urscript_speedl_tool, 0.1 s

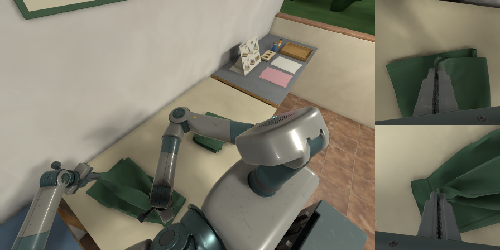R -74 871 211, -6 100 4, -56 -6 83, 3. L -428 851 369, 9 89 45, 52 -42 74, 4. Base. Camera 955, 4 75 66, 100 -5 0

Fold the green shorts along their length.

speedl(in_tool([0.002, 0.005, 0.030, -0.08, -0.02, -0.16]), a=5) # right
rq_move(255) # right
speedl(in_tool([0.006, -0.025, 0.040, -0.20, -0.10, 0.01]), a=5) # left
rq_move(243) # left
set_base([0.000, 0.000, 0.00])
